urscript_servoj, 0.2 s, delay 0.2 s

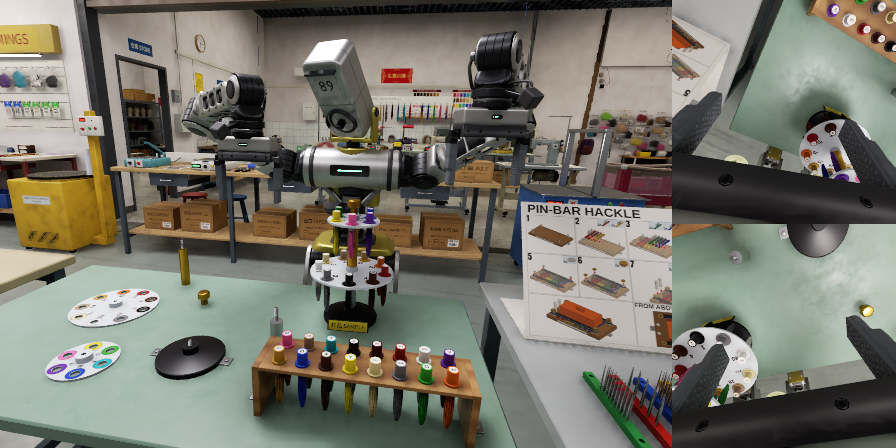R joints 124 34 -104 85 -63 98 -130, 465 -166 336, 0 0 -100, 0 -100 0, 110. L joints 130 40 -110 68 -65 108 -140, 489 290 395, 1 0 -100, 23 -97 0, 110. Torso joints 364. Base. Camera 1170 133 477, -95 -15 -26, -16 99 2
servoj([2.1630, 0.5850, -1.8236, 1.4831, -1.0954, 1.7023, -2.2711]) # right
rq_move(0) # right
servoj([2.2699, 0.6930, -1.9129, 1.1908, -1.1289, 1.8771, -2.4348]) # left
rq_move(0) # left
set_torso([0.364])
set_base([0.000, 0.000, 0.0000])

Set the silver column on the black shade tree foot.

servoj([1.9971, 0.4795, -1.8671, 1.4260, -1.1877, 1.5425, -2.2536]) # right
rq_move(83) # right
servoj([2.2694, 0.6939, -1.9131, 1.1923, -1.1291, 1.8763, -2.4345]) # left
